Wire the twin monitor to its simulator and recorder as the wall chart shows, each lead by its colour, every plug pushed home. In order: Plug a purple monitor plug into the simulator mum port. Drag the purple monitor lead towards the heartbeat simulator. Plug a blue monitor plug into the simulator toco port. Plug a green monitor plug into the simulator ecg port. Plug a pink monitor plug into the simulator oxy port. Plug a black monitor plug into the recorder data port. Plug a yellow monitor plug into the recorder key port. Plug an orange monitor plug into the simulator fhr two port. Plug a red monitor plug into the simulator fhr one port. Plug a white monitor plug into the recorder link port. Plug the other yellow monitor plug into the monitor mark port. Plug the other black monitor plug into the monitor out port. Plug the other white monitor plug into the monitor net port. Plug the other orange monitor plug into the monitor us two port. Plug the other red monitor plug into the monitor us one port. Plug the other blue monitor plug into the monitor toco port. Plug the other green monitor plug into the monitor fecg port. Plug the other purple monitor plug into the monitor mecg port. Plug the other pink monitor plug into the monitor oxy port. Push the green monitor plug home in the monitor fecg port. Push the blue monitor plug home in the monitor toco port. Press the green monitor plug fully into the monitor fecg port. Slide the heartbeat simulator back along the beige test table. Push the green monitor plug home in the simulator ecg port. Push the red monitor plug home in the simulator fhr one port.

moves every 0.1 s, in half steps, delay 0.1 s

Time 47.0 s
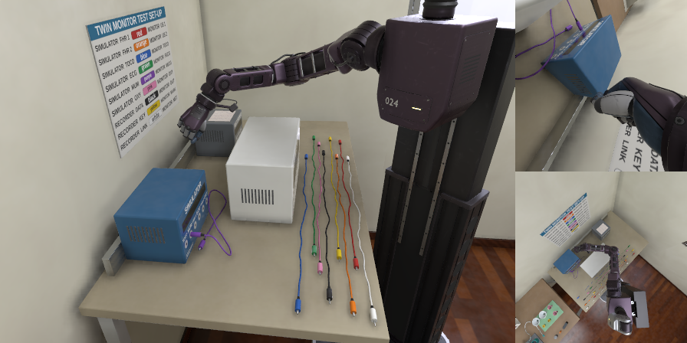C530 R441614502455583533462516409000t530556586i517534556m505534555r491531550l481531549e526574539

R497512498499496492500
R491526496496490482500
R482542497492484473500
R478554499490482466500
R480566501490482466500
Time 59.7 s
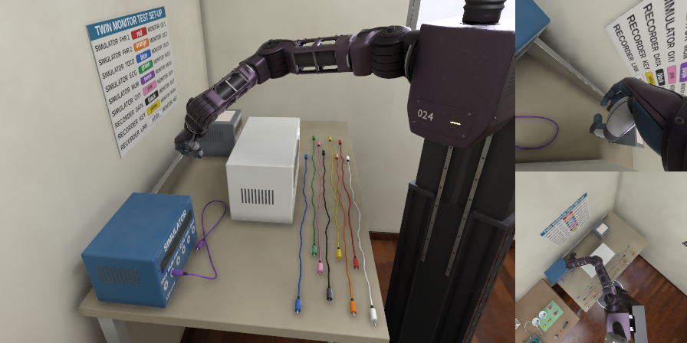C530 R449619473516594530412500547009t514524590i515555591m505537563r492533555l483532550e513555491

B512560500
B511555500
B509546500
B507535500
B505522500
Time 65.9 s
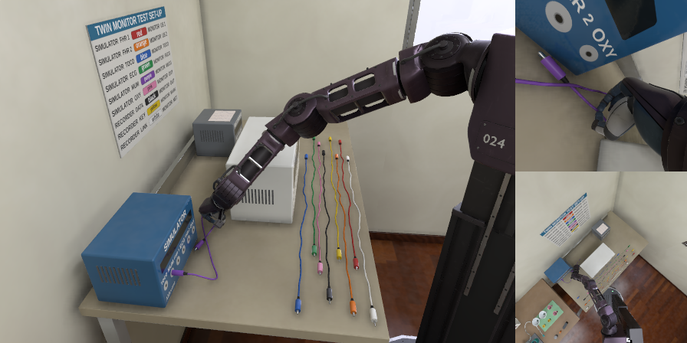C530 R462662458515594530411499547000t514529590i516540591m505537556r492533550l483533545e525574452

R525432476t502515492i503487490m500500498
R533428464t502516491i503486488
R540428455t503518490i504485487m500501498r499501499l500501499
R547436445500496497500
R551446435500492497500
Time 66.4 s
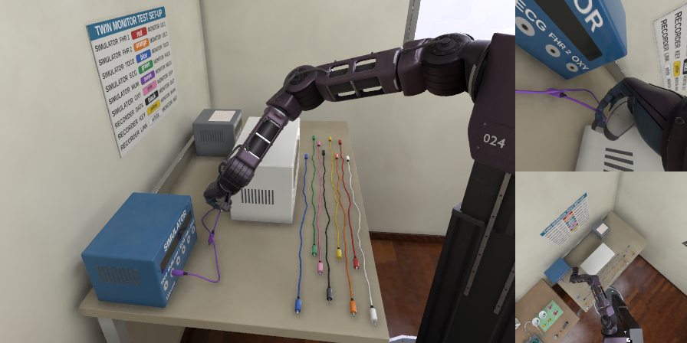C530 R470644450515594530411499546000t514529590i516540591m505537553r492535548l482534543e527563463

R556462427501490498500r500501499l500501500
R559480417500486500500e488484486
R562494412500482500500e473470466
R564502410500480497500e462460446
R564504413500480497500e460462432
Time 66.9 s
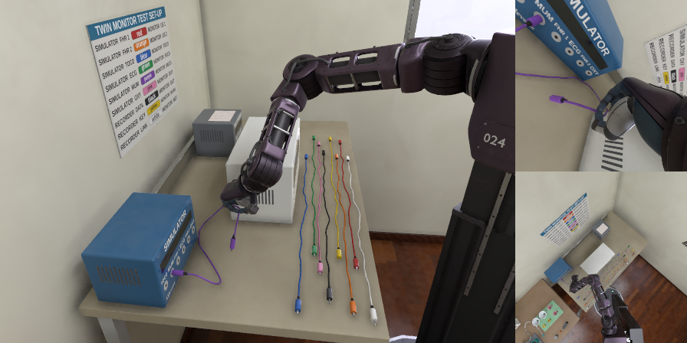C530 R485638431510594532406499534000t514529591i516540591m505538552r491536547l482535543e523556458

R562504416501482498500e461464421
R556504424501484498500e466470417
R549502431500484500500e473476420
R540502447500488500500t502516491i503486488e482484436
R528500464500492500500t501511495i502490493e489488453
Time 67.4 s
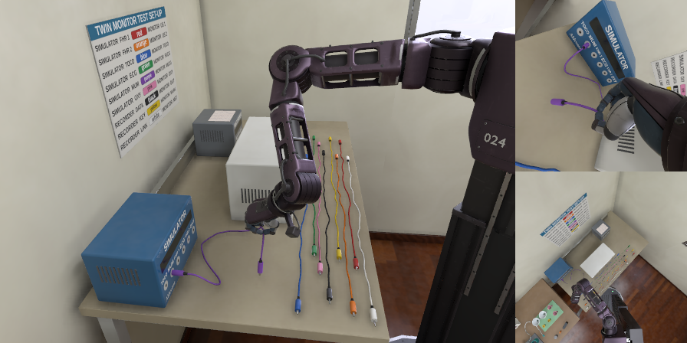C530 R499639411506594533402499519000t514529591i516540591m506538552r491536547l482535543e515549438

R516500482t501509496i502491494
R507500493500498497500
hold
hold
hold
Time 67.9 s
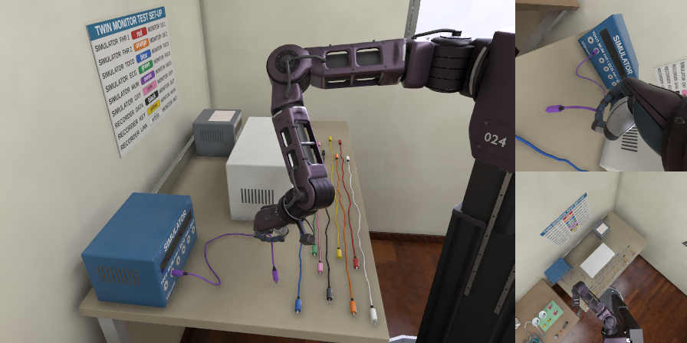C530 R501640408506594533401500517000t514529591i516540592m506538552r491536547l482535543e515549435

hold
hold
hold
hold
hold
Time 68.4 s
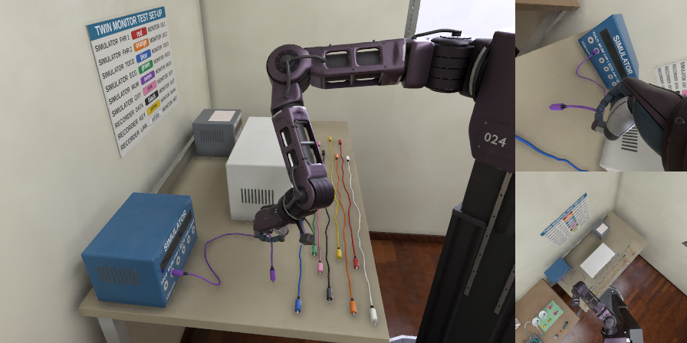C530 R501640408506594533401500517000t514529591i516540592m506538552r491536547l482535543e515549436

hold
hold
hold
R500508483
R499518467
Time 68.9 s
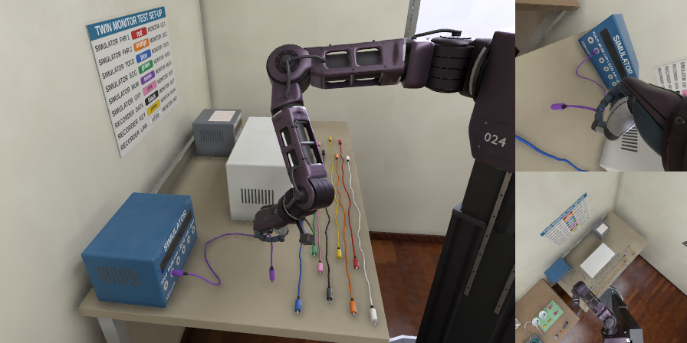C530 R501640408506594533401500517000t514529591i516540592m506538552r491536547l482535543e515549434

R495526455
R495530452
R499538470
R503544495
R507546515t501510495e503528492
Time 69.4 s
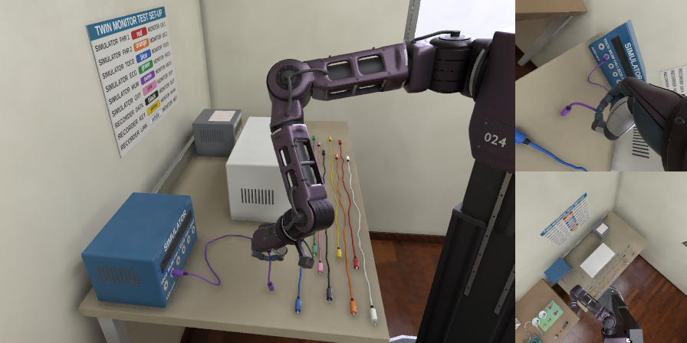C530 R500648399506594534401500517000t514529591i516540592m506538552r491536547l482535543e515556425

R508544523e503526495
R509540526
R508538527
R506536529
R508534527
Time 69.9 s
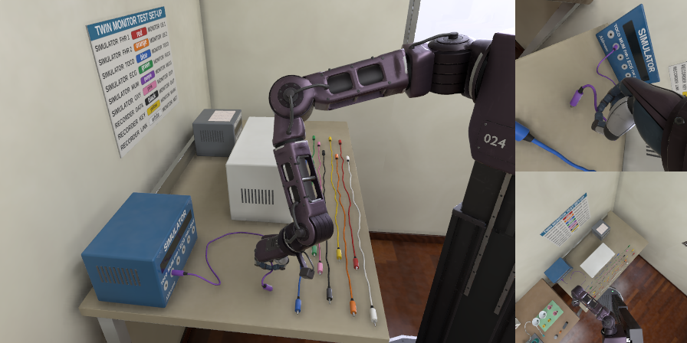C530 R501659405506594534401500517000t514529591i516540592m506538552r491536547l482535543e516563425

R507530525e510532524
R507526522502500501500
R504514515
hold
hold
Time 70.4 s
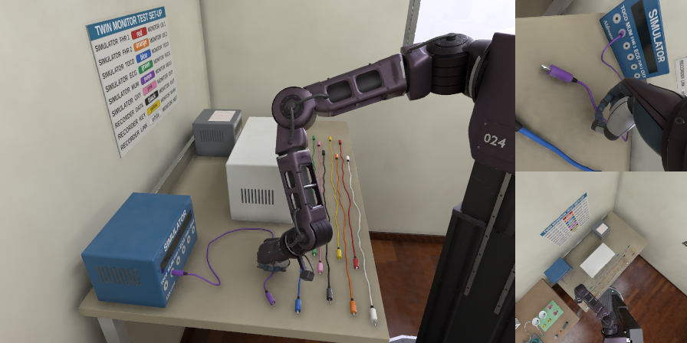C530 R502666410506594534401500517000t514529591i516540592m506538552r491536547l482535543e517568429

hold
hold
Rt501507497i501494495m500500501
Rt500496502i499507502m500498503r500499502l500500502
Rt499482506i497526506m500500506r500498505l501497504
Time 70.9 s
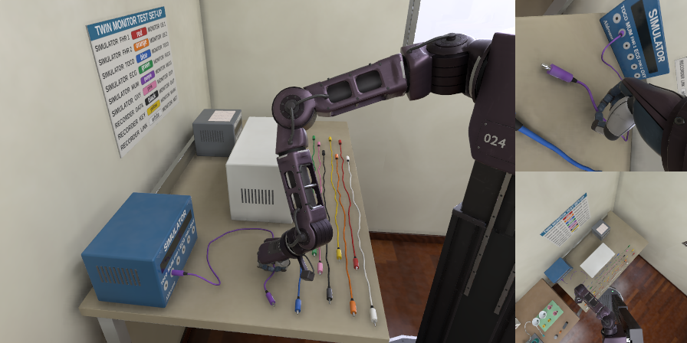C530 R502666410506594534401500517000t514529591i517541592m505538553r491536547l482535543e517568429

Rt499478506i496531506m500499508l501498506
Rt499482503i497526503m500500507
Rt499490500r500500502l500500503
hold
Rr500500502
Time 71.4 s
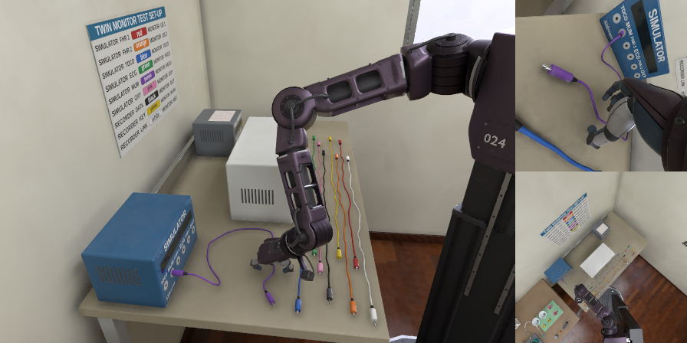C530 R502666410506594534401500517037t513506597i513574598m506536562r492534553l482533549e517568429

R494502501t500499500l500500501
R478506504r500500502e504508515
R472494505e503502524
R482464504
R493436500497500500500
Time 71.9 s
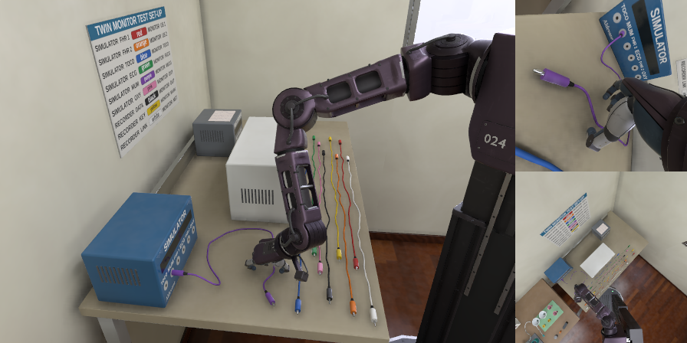C530 R498665411506594534401500517039t513504596i513575598m506536562r492534555l482533550e517567432

R500422500
R502426501
R503442500e498462520
R501462498
R501482498
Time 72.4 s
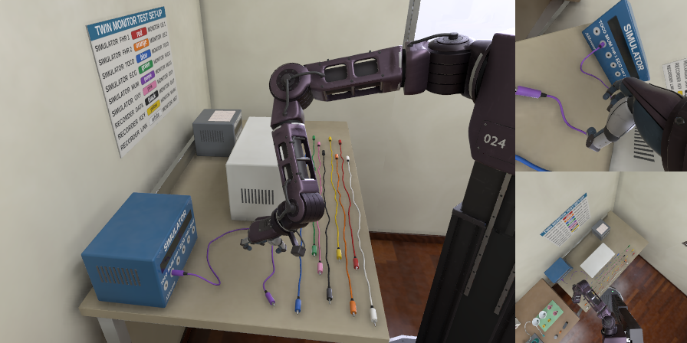C530 R497648411505594533401500516039t513504596i513575598m506536562r492534555l482533550e516557440

hold
hold
R512496504502490501500t500502497i500496495
R524494507502476501500t501511494i501488494
R536492511500460500500t501511495i501488495
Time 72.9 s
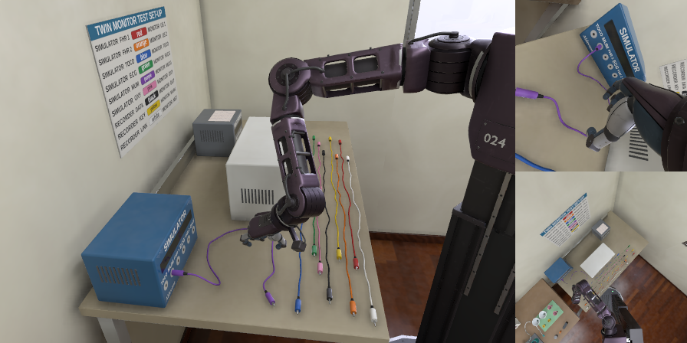C530 R499646412504594534401500512036t513506595i513572595m506536562r492534555l482533550e517556442

R546490515500452500500t501509497i501490498e520504561
R551488519500448500500e530508578
R553490523502446501500i501495500e538508588
R554490528502444501500e548506591
R555490534502444501500t500502500e558500595
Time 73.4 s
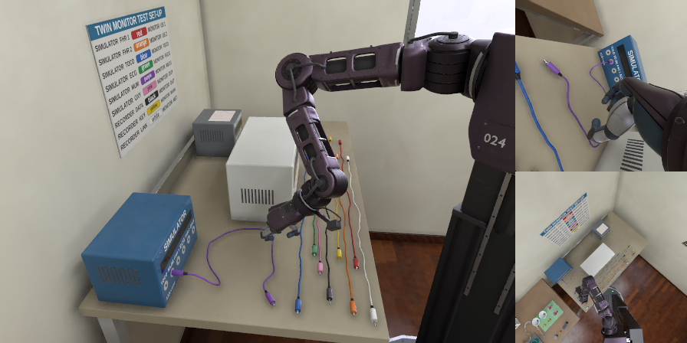C530 R510644417488594533405500468018t514517591i514558592m506536562r492534555l482533550e525557461

R556490542502444501500t500504500i500499500e570490599
R556490552503446502500e577478596
R556492569504446505500t500501499i500498499
R554494580504450505500t500504498i501494498m500500498r500500498l500500498e586454583
R551496580504458505500t500501500i500498500m499500500r500501500l501500500e572446561
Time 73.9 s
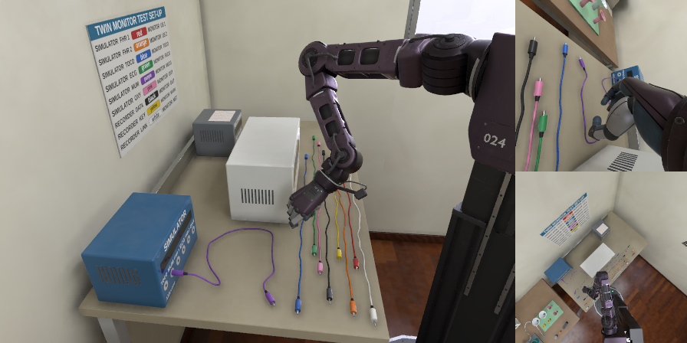C530 R523641430471592526432499427013t514521590i515556591m506536562r492534555l482533550e544551484

R541496573505464503500t500504499i500497499m500500499r500500499l500500499
R531498554503474502500t500499501i499504501m500500501r500500501l500500501
R521500537503482502500e519472508
R511500520502490501500e503486500
hold
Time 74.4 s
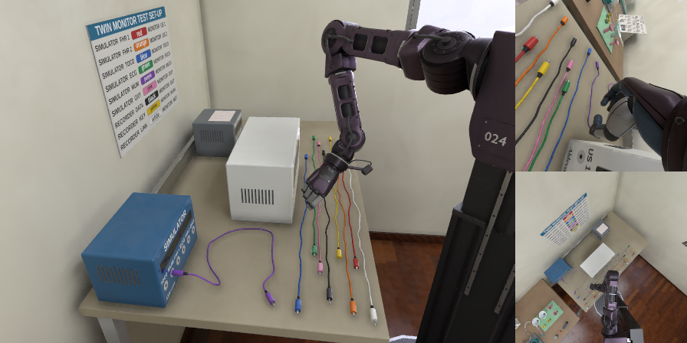C530 R531641446462590520453500412012t514522590i514556591m505536562r492534555l482533550e552542490

hold
hold
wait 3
R498500496
hold
hold
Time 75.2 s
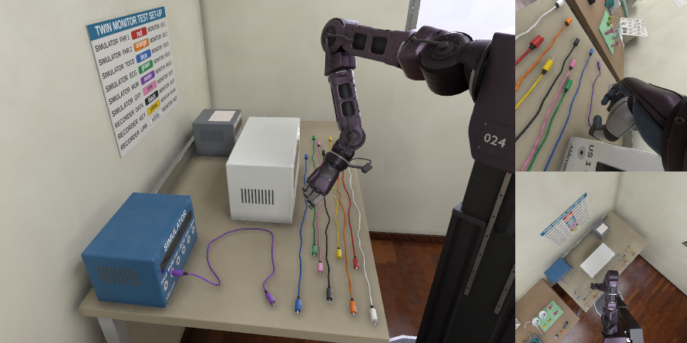C530 R531641446462590520453500412013t514522591i514557591m505536562r492534555l482533550e552542490

hold
hold
Re514506508
Re526504516
Re532508518
Re532508518
